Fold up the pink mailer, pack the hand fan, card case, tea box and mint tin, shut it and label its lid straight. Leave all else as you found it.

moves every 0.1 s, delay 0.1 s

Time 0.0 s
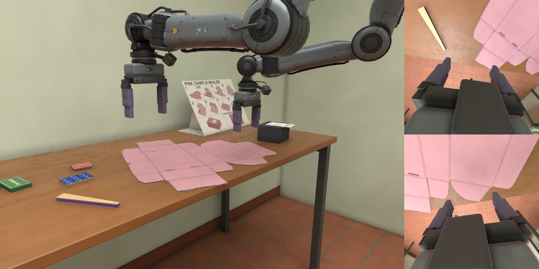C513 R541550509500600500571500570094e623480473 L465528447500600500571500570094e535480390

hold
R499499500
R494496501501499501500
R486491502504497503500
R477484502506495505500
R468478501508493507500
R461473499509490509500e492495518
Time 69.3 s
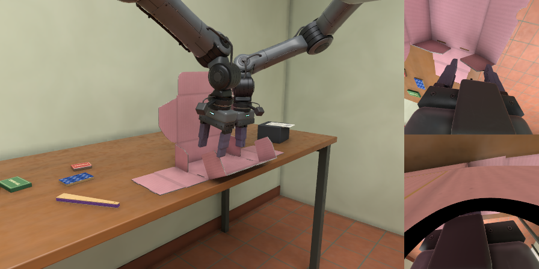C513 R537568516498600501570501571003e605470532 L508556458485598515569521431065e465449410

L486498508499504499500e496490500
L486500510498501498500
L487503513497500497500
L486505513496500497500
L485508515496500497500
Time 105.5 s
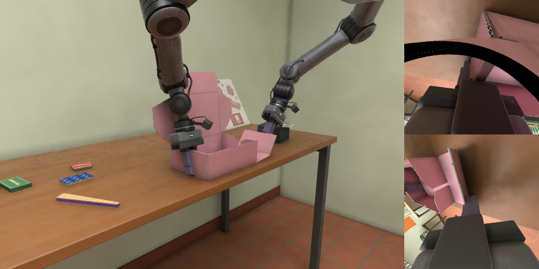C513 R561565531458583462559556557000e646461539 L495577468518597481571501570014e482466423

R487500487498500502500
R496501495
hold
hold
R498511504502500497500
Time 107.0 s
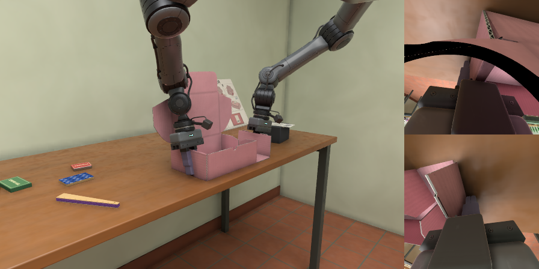C513 R554578532485598487571520568000e625467537 L495577468518596481571501570014e482466423

R493499493499500501500
R493495493498500502500
R493491493497500504500
R491487492495499506500
R490484490493499508500
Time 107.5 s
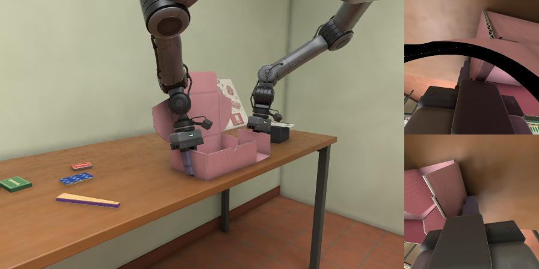C513 R553576531484598486571522567000e627466538 L495577468518596481572501570014e482466423

R487482488491500510500
R485483486489500512514
R485486485489499512500
R485489485489499512532
R485493485490500512500
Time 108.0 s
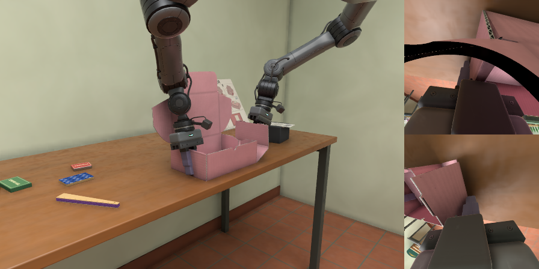C513 R550566528469590471565543563000e635464539 L495577468518596481572501570014e482466423

R485497485491500510536
R482500482493500508500
R480502481496500505500
R482505482e489507498
R485507484501501499500e488506498
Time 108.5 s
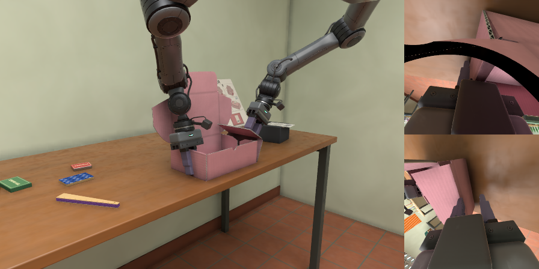C513 R543561521456579458556561556037e635465538 L495577468518596481572501570014e482466423

R492508491e492505498
L504508495495500495500
hold
hold
R499497497
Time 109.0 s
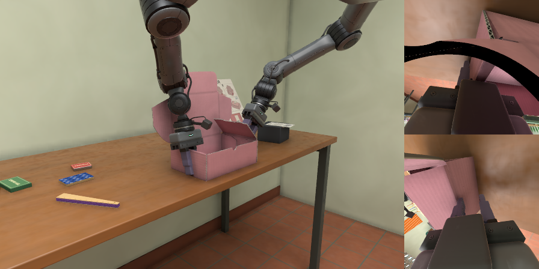C513 R540563518457580459558559556036e633466538 L495577468518596481572501570014e482466423

R498493495500500500503
R494493490500500500503
R491496485500500500509
R487498478500499500500
R483499472502499499523
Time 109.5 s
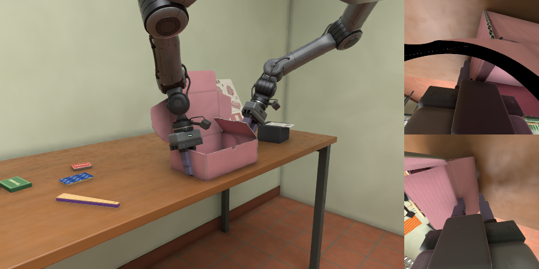C513 R540561517458582461560557556036e634466538 L494577468519596481573499569014e481466422

R480500468504499496500
R478500465505498493524
R478500466506497493500 L520508503494499497490
R500501497500500500500 L500500497500500500493
hold
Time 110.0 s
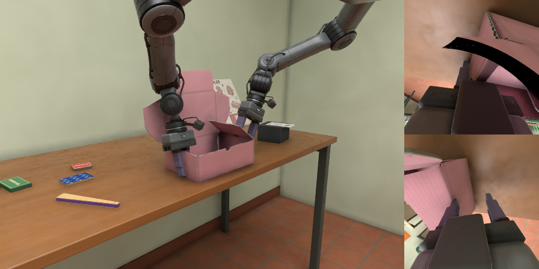C513 R538560513468591473568541560066e630467538 L489577465518597482573499568015e477465417

hold
R498499500500498501491
R498499498
hold
hold
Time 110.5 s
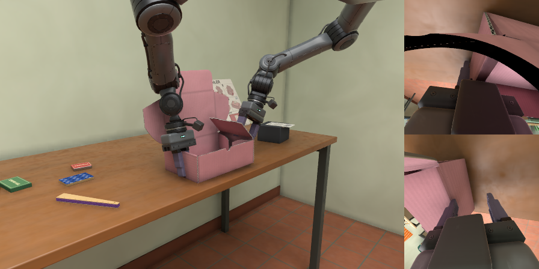C513 R539561514466589471567545559070e630467538 L489577464518597483573498568014e478465418

hold
hold
hold
hold
R499503499498499502507 L502504500497499500500
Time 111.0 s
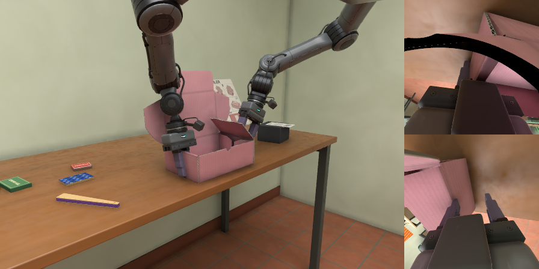C513 R539561514466589470567545559061e630467538 L489577465518597482573499568014e478465419

R500507500497498504500 L502506500496500500500
R503507503496498505500 L503509499
R507506506495499505500 L503512498
R511505509495500505500
R517505514496500505500
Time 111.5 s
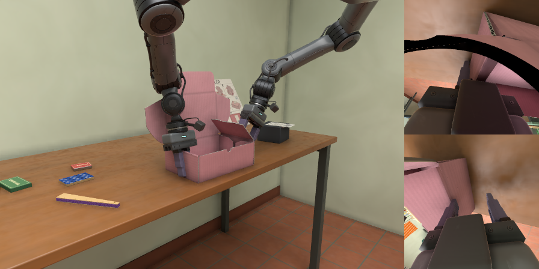C513 R540564515460584464562554556068e634468537 L489577465516597481574501567014e479465420

R519506516497500505500
R520507517497500504500
R521507518498500502500
R520505518498500502500
R514499513497500503500
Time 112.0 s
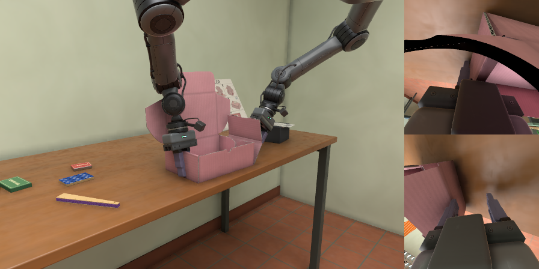C513 R550568524454579459558562553068e641467537 L489577465516597482574501567014e479465420

R507494507496500504500
R497494497495500506500e501499500
R490496490494500507500
R485501486494500507500
R484506486494500507500
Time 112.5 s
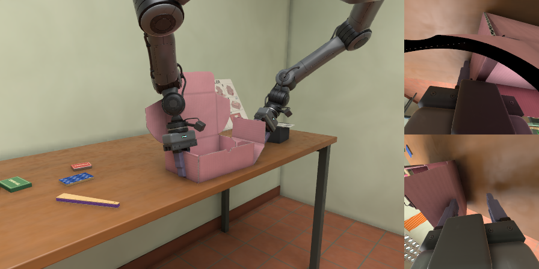C513 R549566523446569452551572546068e640468536 L489577465516597482574501567014e479465420

R490507490496500504500
R497504495
hold
hold
R493498493501500498497
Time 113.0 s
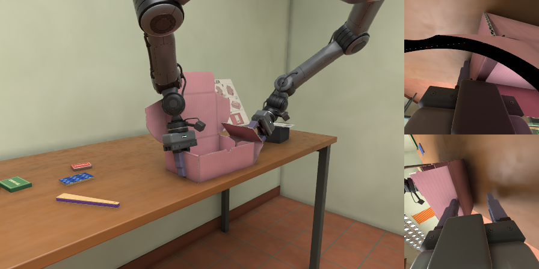C513 R546566521442562448546578542068e639470534 L489577465515597482574501567014e479465420

R487491488 L503510498
R484490484502500497500
R485490482503500495500
R489489482504500494500
R491489483505500494500
